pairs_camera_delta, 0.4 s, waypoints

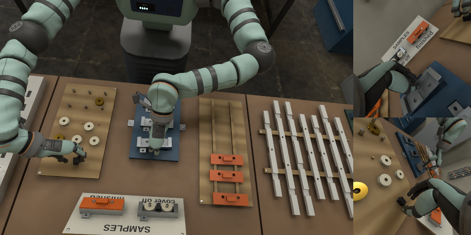R -306 122 607, -6 62 78, 98 -12 17, 25, tips 13 20 104, 20 58 105, 6 58 105. L -70 93 653, -13 44 89, 4 -89 44, 0, tips 12 -33 104, 19 -44 105, 4 -43 105. Camera 677, 11 -43 -90

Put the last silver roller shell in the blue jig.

R: position x=+0 y=+0 z=+0 grip=+1 thumb thumb_x=+0 thumb_y=+0 thumb_z=+0 index index_x=+0 index_y=+0 index_z=+0 middle middle_x=+0 middle_y=+0 middle_z=+0 | L: position x=+0 y=+2 z=+7 rotation rx=-2.7 ry=-0.8 rz=+5.0 grip=+1 thumb thumb_x=+0 thumb_y=-18 thumb_z=-8 index index_x=-1 index_y=+8 index_z=-3 middle middle_x=+0 middle_y=+9 middle_z=-5
